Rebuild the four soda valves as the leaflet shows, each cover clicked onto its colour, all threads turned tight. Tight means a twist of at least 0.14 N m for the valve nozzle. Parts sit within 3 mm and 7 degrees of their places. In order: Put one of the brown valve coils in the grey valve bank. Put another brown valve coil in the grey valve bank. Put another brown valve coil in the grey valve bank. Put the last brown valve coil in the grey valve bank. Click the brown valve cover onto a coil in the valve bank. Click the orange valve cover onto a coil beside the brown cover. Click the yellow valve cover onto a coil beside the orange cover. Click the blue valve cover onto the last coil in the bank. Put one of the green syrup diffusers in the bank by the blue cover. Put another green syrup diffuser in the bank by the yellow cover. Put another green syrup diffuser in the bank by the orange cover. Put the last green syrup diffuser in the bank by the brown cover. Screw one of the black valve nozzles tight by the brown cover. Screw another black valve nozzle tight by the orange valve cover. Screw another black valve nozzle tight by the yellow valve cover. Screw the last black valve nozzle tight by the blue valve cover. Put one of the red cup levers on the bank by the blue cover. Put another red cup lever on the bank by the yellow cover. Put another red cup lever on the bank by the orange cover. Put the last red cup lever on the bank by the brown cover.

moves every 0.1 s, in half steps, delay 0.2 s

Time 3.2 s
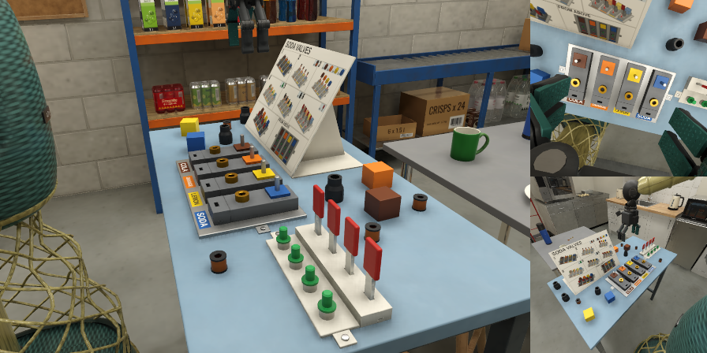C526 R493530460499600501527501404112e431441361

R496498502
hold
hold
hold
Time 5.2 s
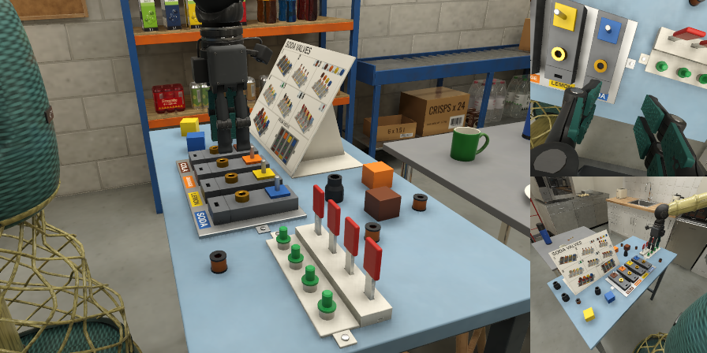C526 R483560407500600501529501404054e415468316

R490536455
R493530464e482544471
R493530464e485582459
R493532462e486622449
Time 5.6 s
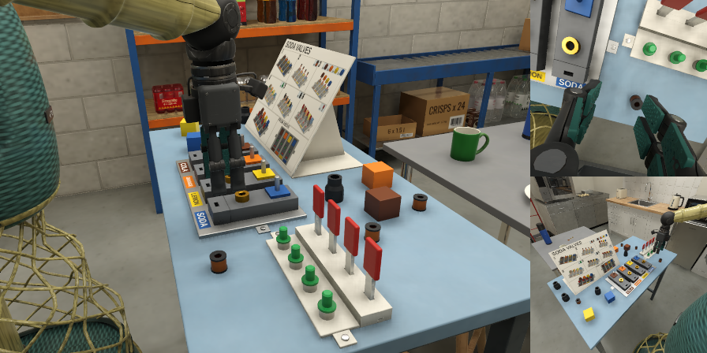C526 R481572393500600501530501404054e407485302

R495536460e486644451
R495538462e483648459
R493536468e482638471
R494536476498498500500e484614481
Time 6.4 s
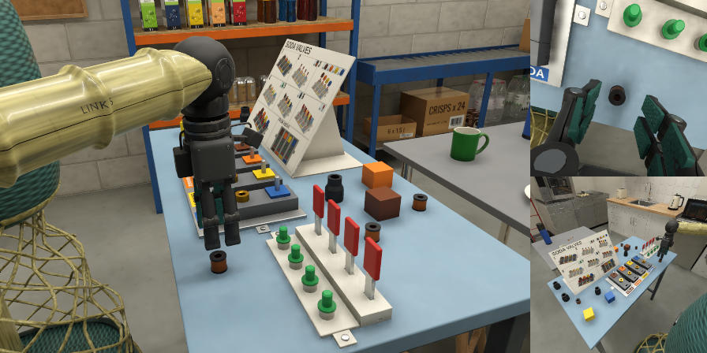C526 R479586381500600500531500405054e401533289

hold
hold
hold
R500498504
hold
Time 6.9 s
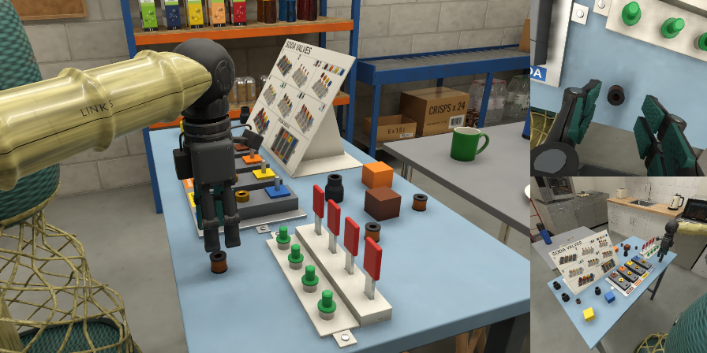C526 R479586381500600500531500405054e401533289

hold
hold
R494514502
R490532503
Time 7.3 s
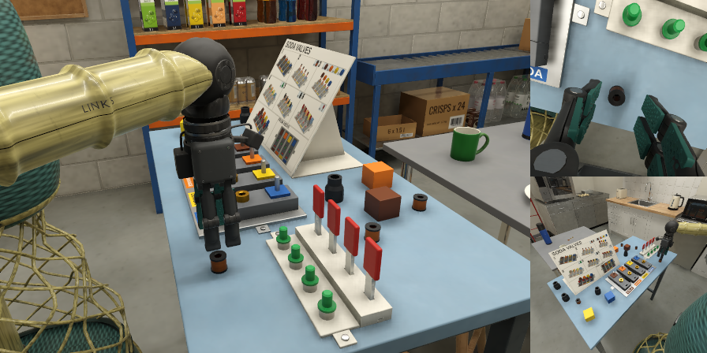C526 R479586381500600500531500405054e401532290

R492544503
R498548502
R498544502
R500534502
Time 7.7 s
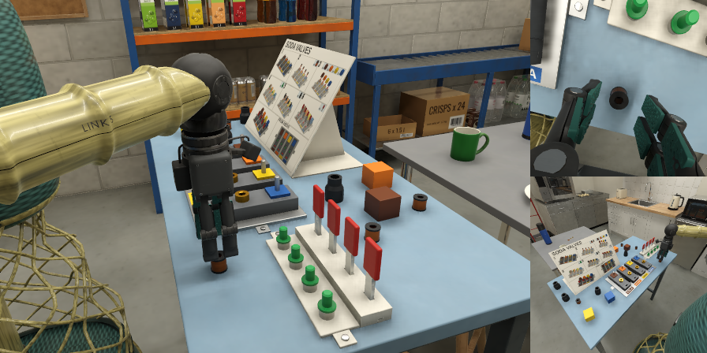C526 R478592381500600500531500405054e401535289

R498518502
hold
hold
R500498502500500500460
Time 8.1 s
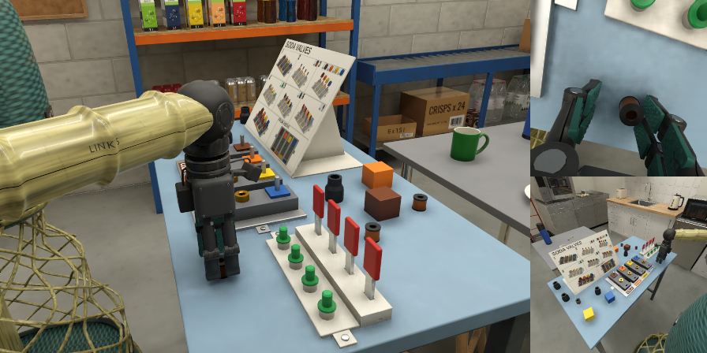C526 R478599381500600500531500405054e401535289

R500498502500500500460
R500500502500500500460
R498500502500500500460
R498498500500500500476
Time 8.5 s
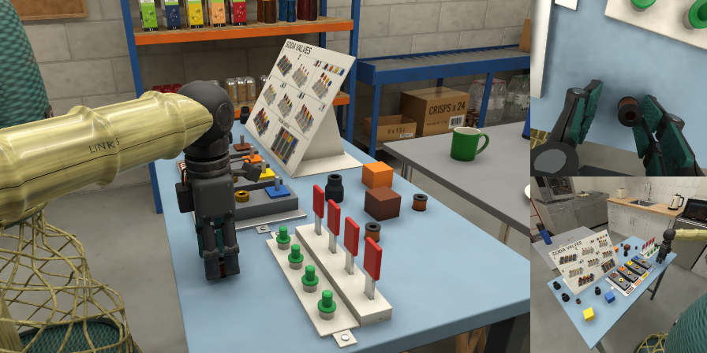C526 R478599381500600500531500405031e401534289

hold
hold
hold
R502478506
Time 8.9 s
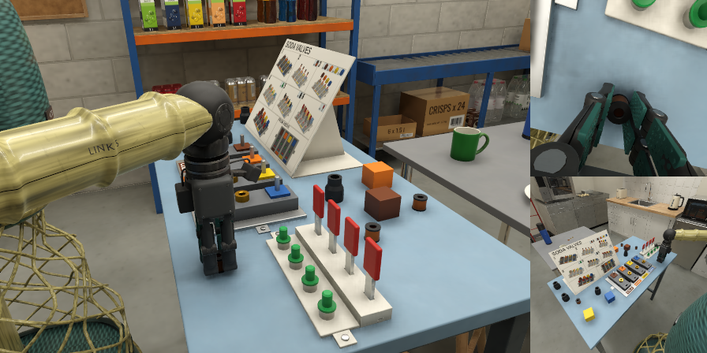C526 R478599381500600500531500405023e401536289

R507456513e516456505
R515448531e533418515
R522452548e553390530
R533452559
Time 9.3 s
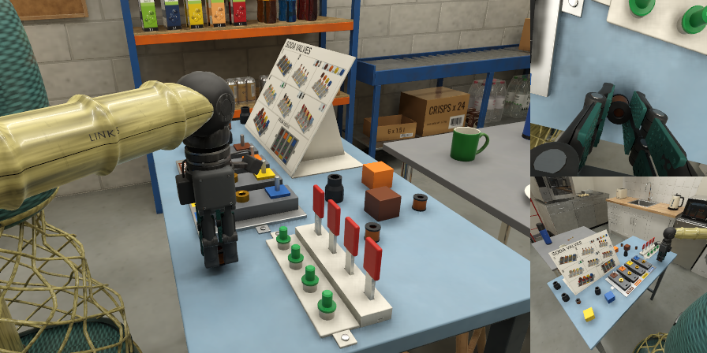C526 R479593383500600500530500405023e405525291

R538454569
R540456575
R545460581
R547462584e568418575
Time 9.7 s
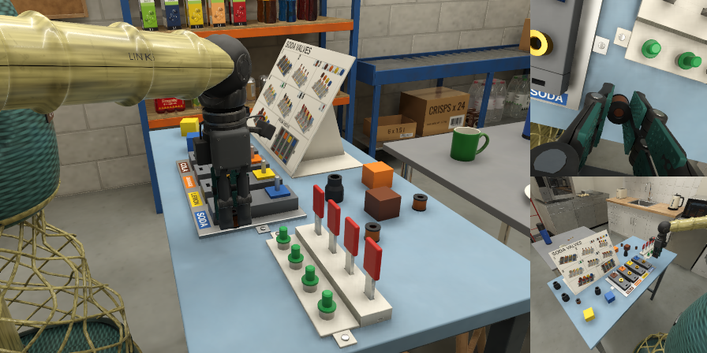C526 R485585394500600499530499405023e416504299

R547466584
R545472585
R545480583
R540492571
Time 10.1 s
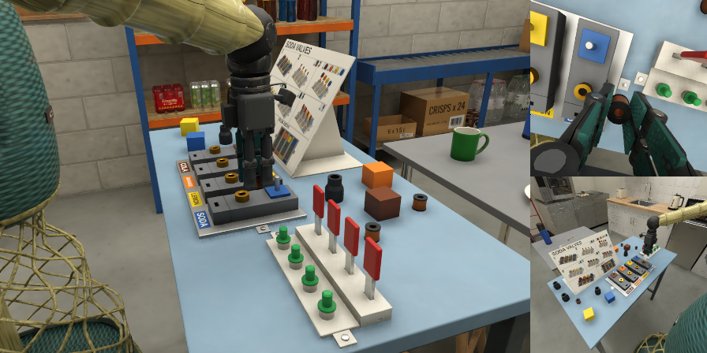C526 R496576414500600499530499405023e435481322

R528508548e536476551
R516516525e521488530
Re507498509
R502502500
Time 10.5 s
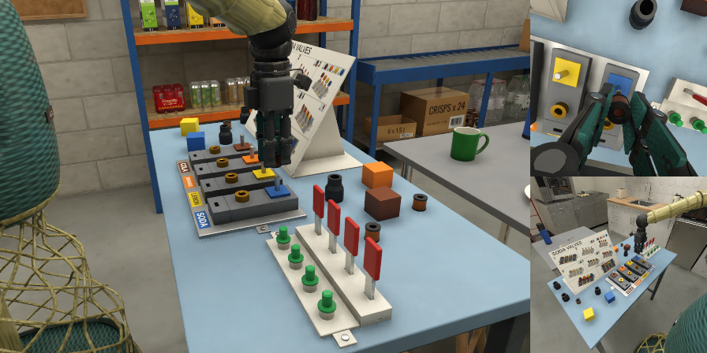C526 R503576428500600499530499405023e443475334

hold
hold
R498510498
R496520496
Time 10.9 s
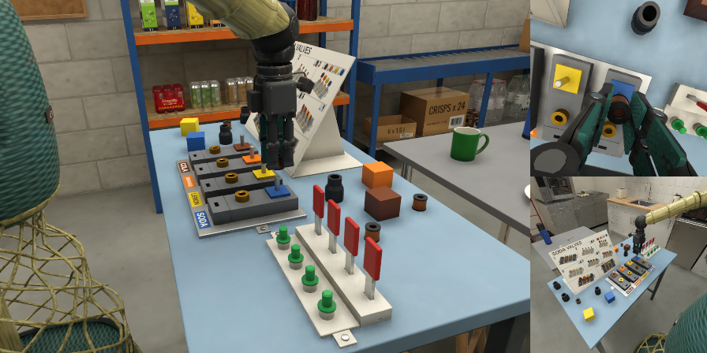C526 R504576428500600500530500405023e444475334

R498522496
R498520500
R498524502
R500530502
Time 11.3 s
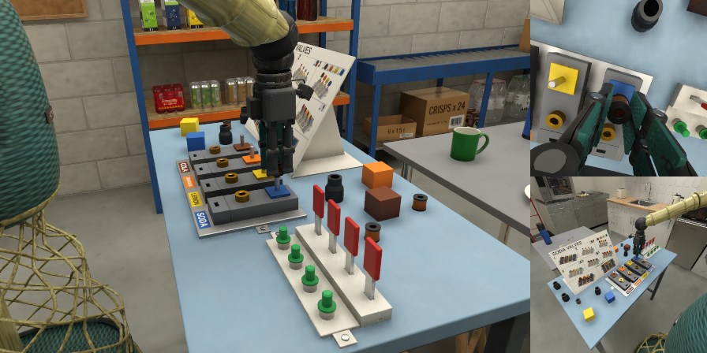C526 R504580427500600500530500405023e444476334

R500534502
R500530502e510516499
R498516502e506510498
hold
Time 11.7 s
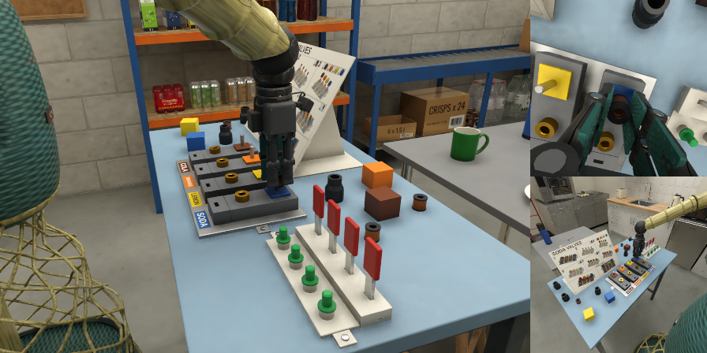C526 R503587427500600500530500405023e447478335

hold
hold
R500502502500498500517
hold
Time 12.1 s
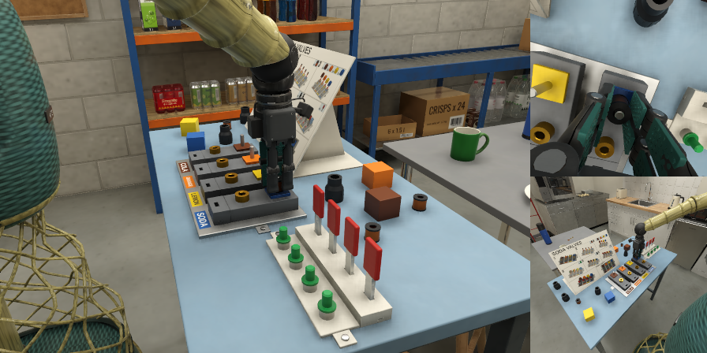C526 R503588427500600500530499405023e447478335

hold
hold
hold
hold
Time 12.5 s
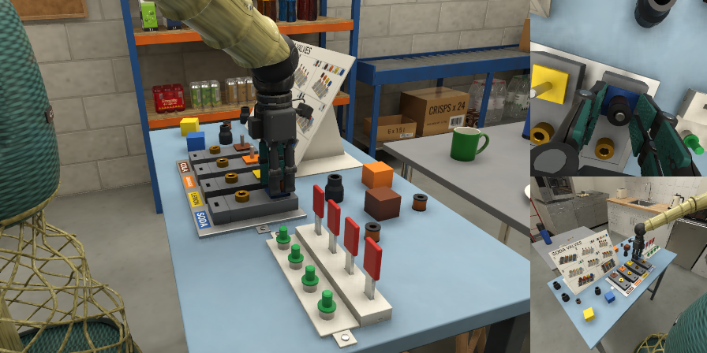C526 R503589427500600500531500405041e447478336

R498474502
R502448498500500500503
R521432484e479490484
R546434468500500500506
R568450452
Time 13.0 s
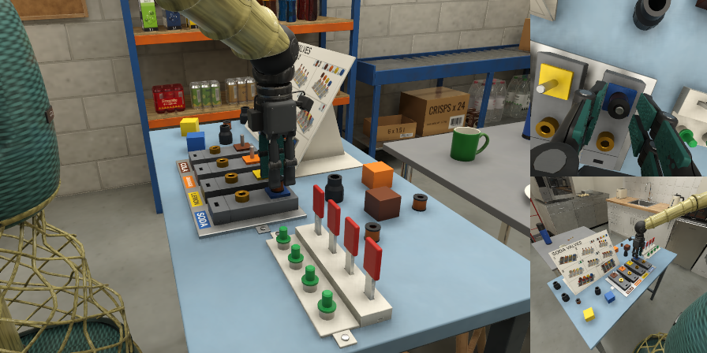C526 R504581427500600500531500405044e444476333

R580466443500500502504
R585480439e506516496
R587494439498500498503e512522497
R587510439498502498500e518524503
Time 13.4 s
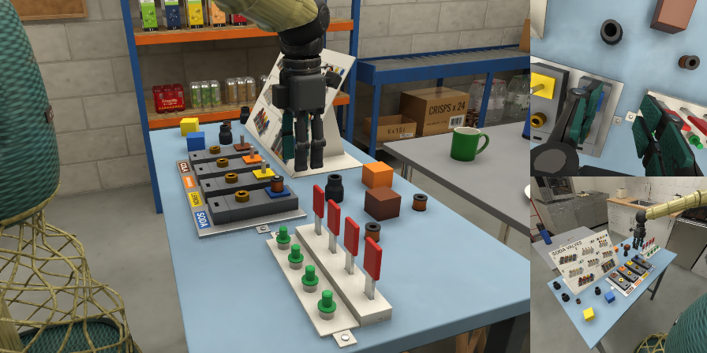C526 R517572417500600500531501405051e442477332

R583524441
R570546450
R553562462
R530560479
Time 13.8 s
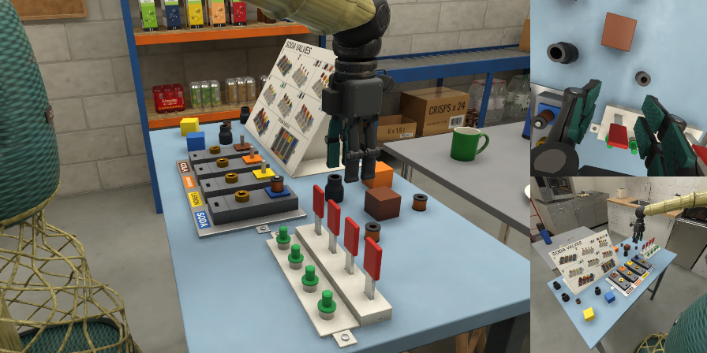C526 R538575402499600500530500405054e448483333

R511544493e514522503
R502522500
hold
hold
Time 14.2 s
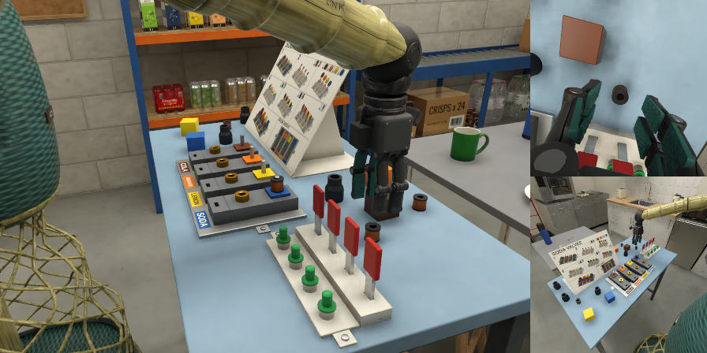C526 R544585398500600500530500405054e451487334

hold
R498516500
R496532496
R496544496
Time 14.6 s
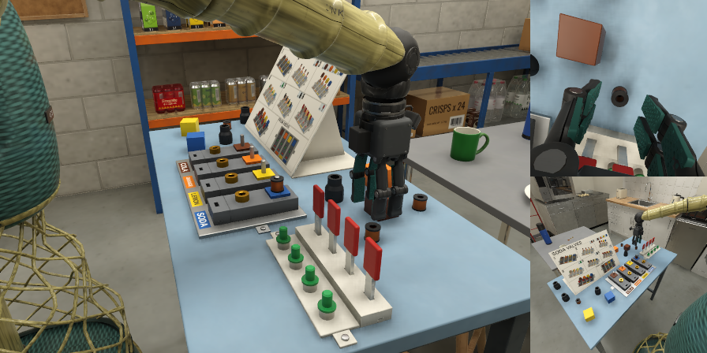C526 R544586398500600500530500405054e451488334

R498544498
R498542502
R498532502e508518499
R500516502e504514496
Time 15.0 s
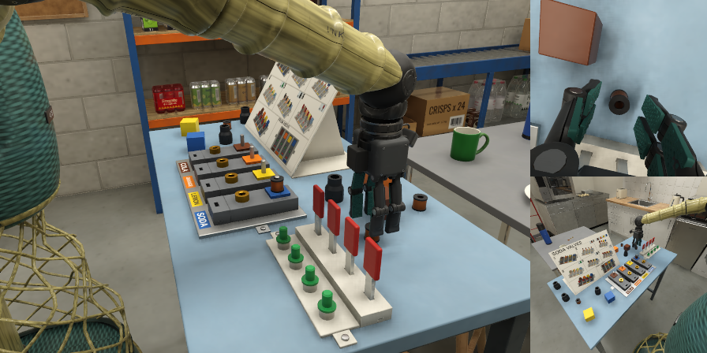C526 R543596397500600499530499405054e453491335

R500504500502500500500e500506496
hold
R498498502500500500460
R498498502500500500460
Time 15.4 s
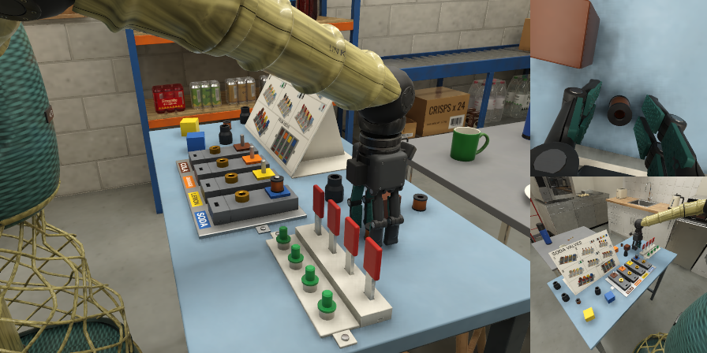C526 R544599397500600500530500405054e454492334

R500500500500500500460
R500500500500500500462
hold
hold
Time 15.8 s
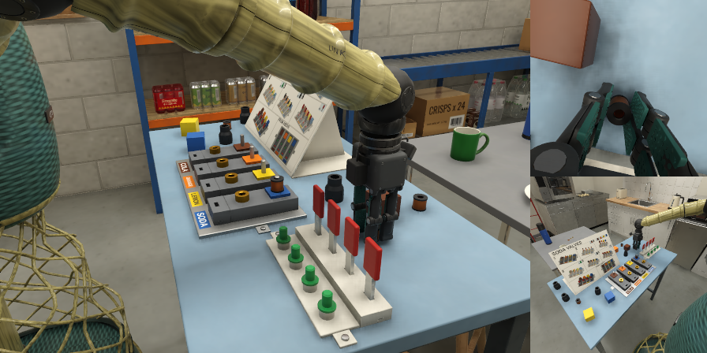C526 R543599397500600500530500405024e454492334

hold
hold
R496474504
R489448511
R470434531
